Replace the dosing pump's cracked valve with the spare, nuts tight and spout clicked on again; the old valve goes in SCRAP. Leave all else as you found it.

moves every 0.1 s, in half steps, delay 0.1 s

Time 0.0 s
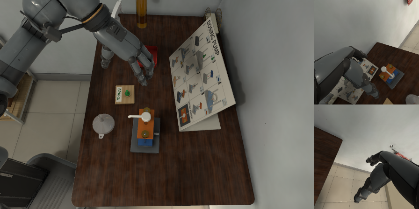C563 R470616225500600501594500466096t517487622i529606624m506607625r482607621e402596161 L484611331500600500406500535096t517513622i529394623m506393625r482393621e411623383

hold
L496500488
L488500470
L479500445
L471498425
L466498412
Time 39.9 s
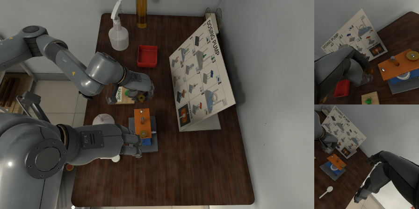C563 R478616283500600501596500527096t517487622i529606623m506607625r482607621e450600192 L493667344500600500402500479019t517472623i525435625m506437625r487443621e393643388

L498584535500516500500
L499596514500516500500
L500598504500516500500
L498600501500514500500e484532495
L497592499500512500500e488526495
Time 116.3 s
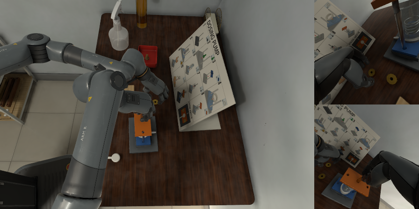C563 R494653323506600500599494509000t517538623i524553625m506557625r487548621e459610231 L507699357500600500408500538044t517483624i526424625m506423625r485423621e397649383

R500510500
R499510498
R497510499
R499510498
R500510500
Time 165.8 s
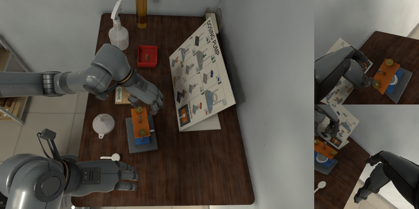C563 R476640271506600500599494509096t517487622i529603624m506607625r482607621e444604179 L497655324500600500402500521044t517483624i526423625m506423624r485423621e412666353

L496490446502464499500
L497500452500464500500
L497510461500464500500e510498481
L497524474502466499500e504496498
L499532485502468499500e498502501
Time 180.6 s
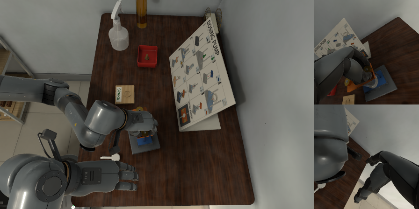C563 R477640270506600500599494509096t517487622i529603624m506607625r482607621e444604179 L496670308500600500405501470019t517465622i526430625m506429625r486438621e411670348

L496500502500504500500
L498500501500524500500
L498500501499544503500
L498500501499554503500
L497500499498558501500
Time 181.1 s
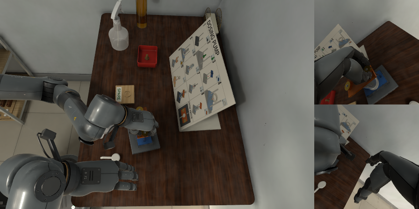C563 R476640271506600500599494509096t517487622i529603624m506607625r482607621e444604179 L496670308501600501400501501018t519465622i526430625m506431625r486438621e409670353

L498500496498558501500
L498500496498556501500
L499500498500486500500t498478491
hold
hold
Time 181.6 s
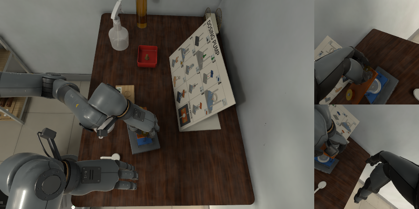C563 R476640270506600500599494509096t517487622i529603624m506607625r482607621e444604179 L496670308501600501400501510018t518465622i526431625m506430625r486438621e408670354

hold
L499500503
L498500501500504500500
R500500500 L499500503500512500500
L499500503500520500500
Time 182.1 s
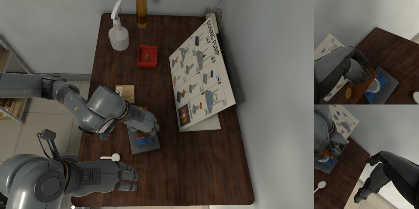C563 R476640270506600500599494509096t517487622i529603624m506607625r482607621e444604179 L496670308501600501401501513018t517465622i525431625m506430625r486438621e408670355

L499500503500524500500
L499500503498526501500
L499498503498526501500
L499498503500526500500
L498500505500520500500
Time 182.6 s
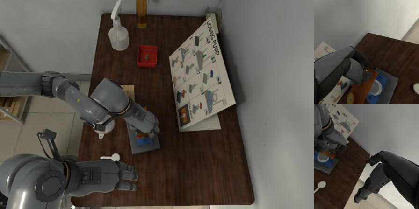C563 R476640270506600500599494509096t517487622i529603624m506607625r482607621e444604179 L496670308501600501407501535017t519465622i525433625m506430625r486438621e407669357

L499500507500512500500t498478491i499514496m500512496
L501500506500510500500
L501498506500510500500
L501498506500510500500
L501500506501512502500
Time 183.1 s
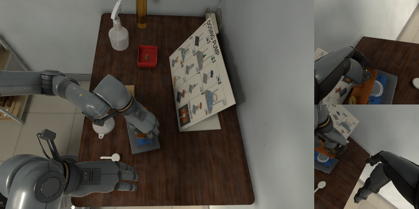C563 R476640270506600500599494509096t517487622i529603624m506607625r482607621e444604179 L495670308502600501411501546017t519464622i525433625m506429625r486438621e407668358

L501500506501518502500
L502498508498522501500
L502498508498518501500
L501500506500514500500t496479491
L501500506502512499500
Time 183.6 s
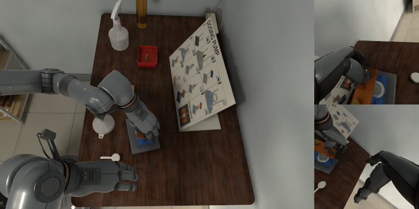C563 R476640270506600500599494509096t517487622i529603624m506607625r482607621e444604179 L495670309501600500419501559017t519464622i525433625m506429625r486438621e408667359

L501498506500510500500
L503498505500510500500
L503500505500510500500
L501500502500498500500t495480491m500513495
hold
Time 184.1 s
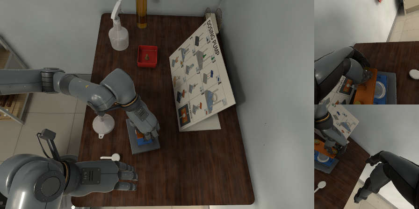C563 R476640271506600500599494509096t517487622i529603624m506607625r482607621e444604179 L495670308501600500422501563016t519464622i525436624m506429625r486438621e408667359

hold
L504500507t497479492i500507498
hold
Lt498483493i500505498m500512496
Lt499494498i500502500m500505499
L504498507t500501500i500499500m500501500
Lt500501500i500499500m500499500r500498500
L504498507t500502500i500499500m500498500r500497500
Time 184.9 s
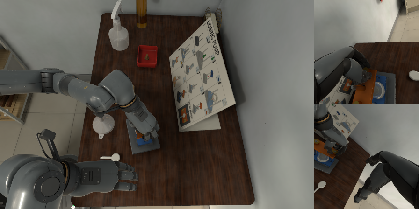C563 R476640271506600500599494509096t517487622i529603624m506607625r482607621e444604179 L495670308501600500422501562018t517466623i525437624m506427626r486438621e408667359

Lt499502500i500498500m500498500r500497500
L503498505500498500500t499506500i500495500m500496499r499494500
L505500504500486500500t499516500i501487500m500491499r499487500
L504500503500472500500t500515501i501486500m500494499
L502502499500464500500i501489500m500498500
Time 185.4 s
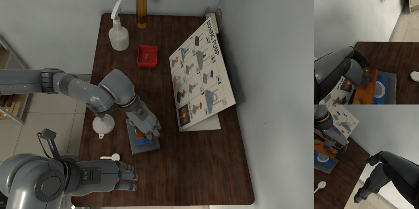C563 R476640271506600500599494509096t517487622i529603624m506607625r482607621e444604179 L496670309501600500416501554040t516479623i526425624m506419625r485426622e408667359

L501500497502464499500i500497500m500503499
L501500497502464499500i500501500m500504500
L502500499500464500500
L502502499500464500500
L503500496500464500500
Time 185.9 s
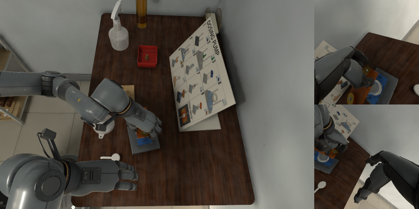C563 R476640271506600500599494509096t517487622i529603624m506607625r482607621e444604179 L496670308501600500403501523045t516484624i526422624m506423625r485423621e408669356

L501500497503464501500
L502500499502464499500
L504502498500464500500
L502500499500466500500
L499500498502478499500
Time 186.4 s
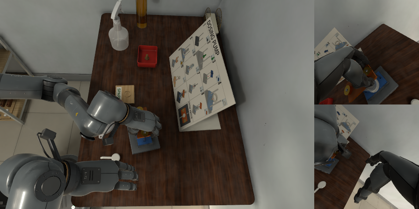C563 R476640271506600500599494509096t517487622i529603624m506607625r482607621e444604179 L497670308501600500401500487044t516484624i526423624m506423625r485423621e410670351

L499500498
hold
hold
L502500504t500497500i500501501m500503500r500503500
L503500505t500492500i499507501m500508500r501509500
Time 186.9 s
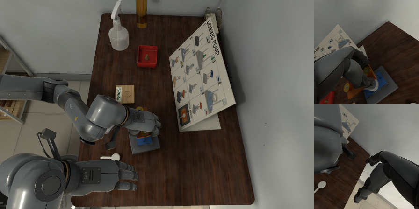C563 R476640271506600500599494509096t517487622i529603624m506607625r482607621e444604179 L497670308501600500401501486044t516483624i526423624m506424625r485423621e410669351

L503500505t500488500i499511500m500512500r501513499
Lt500488500i499513500m500513500r501513499
Lt500489500i499512500m500508500r501506500
Lt500502500i499506500m500501500r500505500
Lt501493498i500504498m500503498r500504500
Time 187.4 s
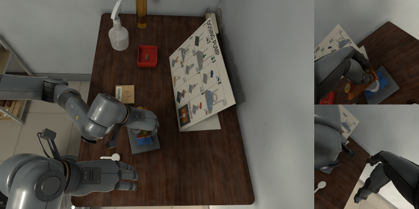C563 R476640271506600500599494509096t517487622i529603624m506607625r482607621e444604179 L497670308501600500401501486022t516473625i525435626m506435626r486437621e410669351

Lt503479492i499512495m500508496
Lt504465485i499519492m500512495
Lt503471489i499516495m500510497
Lt503472489i499517494m500510496
Lt503469487i498519493m500511496
L500498500499502503500t504465485i498521492m500513495
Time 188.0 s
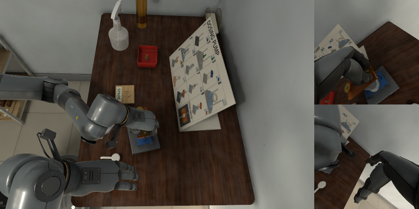C563 R476640271506600500599494509096t517487622i529603624m506607625r482607621e444604179 L497670308501600500401501486019t517471623i525435625m506436625r486441621e410669351

L500498500499520503500
L500500500500540500500
L500500500498550501500
L500498500498552501500
L502498499498552501500
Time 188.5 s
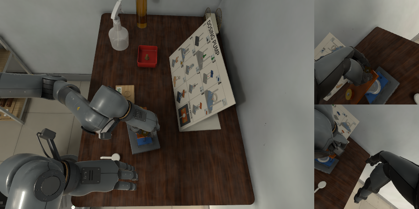C563 R476640271506600500599494509096t517487622i529603624m506607625r482607621e444604179 L497670309500600500402500519018t518470623i525435625m506436625r486441621e408669355

L502498499498552501500
L502498499498552501500
L501498497498552501500t499466484m500511495
L499498498498552501500
L499498498498548501500
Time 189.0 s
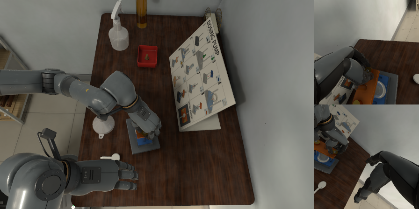C563 R476640271506600500599494509096t517487622i529603624m506607625r482607621e444604179 L497670309500600500424500565017t521470623i525435625m506437625r486441621e409666359

L500496496498530501500
L498496496500512500500t497467485i498522491
L499500498500498500500
hold
Lt496467484
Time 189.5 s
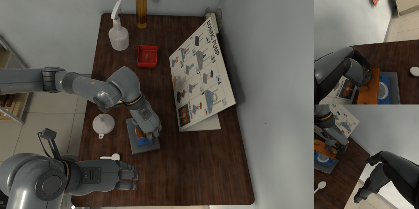C563 R476640271506600500599494509096t517487622i529603624m506607625r482607621e444604179 L497670309500600500428500569018t521470623i525435625m506437625r486441621e410665359

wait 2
L499498498t497474490i499517494m500508496
L499496498t499491498i500506499m500503499
Lt501500500i500499500m500499500r500499500
L499492498
L495476496500498500500t500500499i500499500m500499500r500498500
L489460492500490500500t500501500i500499500m500499500r500498500
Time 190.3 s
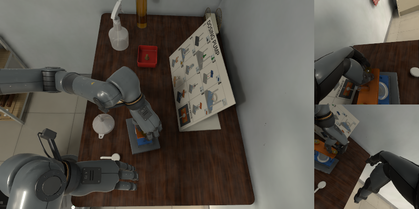C563 R476640271506600500599494509096t517487622i529603624m506607625r482607621e444604179 L497669309500600500428500569022t521472623i525433625m506435625r486440621e410664359

L481454485500480500500t499505500i500495500m500495500r499493500
L475456487503470501500t498510501i501490500m500489500r499485500
L477462503503464501500t497511501i501490500m500489500r499485500
L485470526500462500500i501494500
L494476549500464500500t498504500
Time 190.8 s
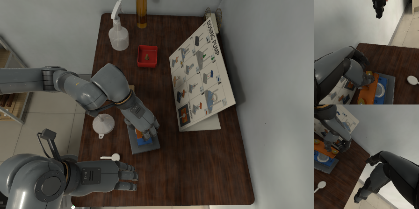C563 R476640270506600500599494509096t517487622i529603624m506607625r482607621e444604179 L492657309500600500411500546042t518482624i526423625m506424625r485424621e410663360

R499500503 L499480562500464500500
L501482565500462500500
L500486564503462501500
R501500497 L502496554503464501500
L501508545500464500500
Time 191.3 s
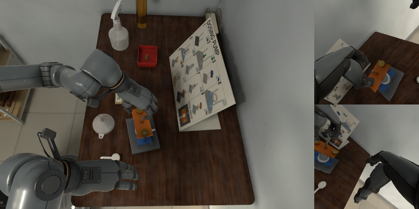C563 R476640271506600500599494509096t517487622i529603624m506607625r482607621e444604179 L492654324500600500401500517044t517483624i526423625m506423625r485423621e408662364

L500522534502464499500
L498532522502468499500
L499534510502476499500
L499528503500484500500
L502514499500492500500
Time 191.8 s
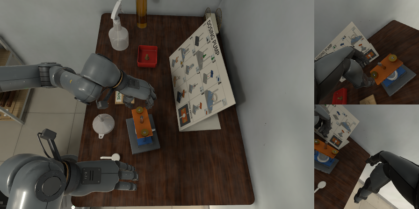C563 R476640271506600500599494509096t517487622i529603624m506607625r482607621e444604179 L492660330500600500401500489044t517483624i526423625m506423625r485423621e405666364

hold
hold
hold
L498520501
L499540503t499496500i500504500m500504500r500503500
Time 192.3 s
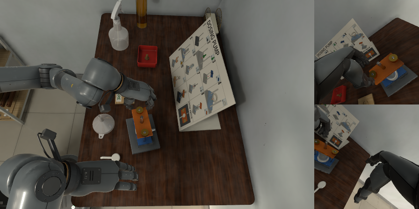C563 R476640270506600500599494509096t517487622i529603624m506607625r482607621e444604179 L492664330500600500401500487044t517483624i526423625m506423625r485423621e404667364

L499544503t499490500i499509500m500509500r501508500
L499536503t500487500i499513500m500513500r501512500
L500522500t500488500i499513500m500513500r501512500
Lt500490500i499507500m500506500r501510500
Lt500500499i500502499m500501499r500505500
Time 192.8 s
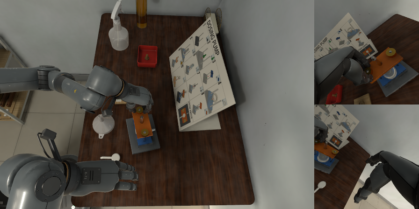C563 R476640271506600500599494509096t517487622i529603624m506607625r482607621e444604179 L492670331500600500401500487021t516473624i525435626m506435626r486437621e401670365

L500502500501500502500t502486495i499508497m500505497r500505500
Lt504473489i499516494m500509496
Lt505463484i498521492m500512495
hold
L500500500t505464484i498522492m500513495r500501500
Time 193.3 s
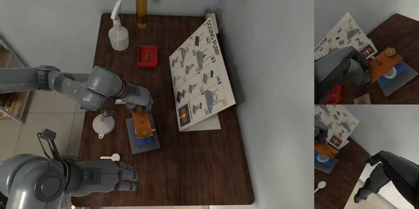C563 R476640271506600500599494509096t517487622i529603624m506607625r482607621e444604179 L492670331500600500401500487018t516471623i525437625m506436625r486442621e401670364

Lt505467486i498520492m500512495
Lt505471489i499518494m500511496
L500500500500502500500t504475491i499515495m500510497
L500500500500516500500
L500500500498532501500m500510496
L500500500498538501500
L500500500498540501500t503471489i499518494m500510496
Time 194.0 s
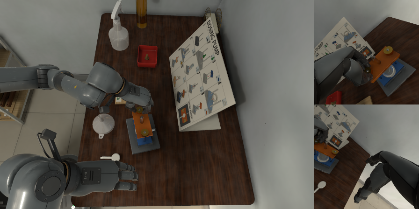C563 R476640271506600500599494509096t517487622i529603624m506607625r482607621e444604179 L492670331500600500400500509018t519471623i525436625m506437625r486443621e399670367

L499500498498540501500t502467486i498520492m500511495
L501500497500538500500t501464484i498523491m500511495
L499500498500496500500t499465484
L499500498t497465484
hold
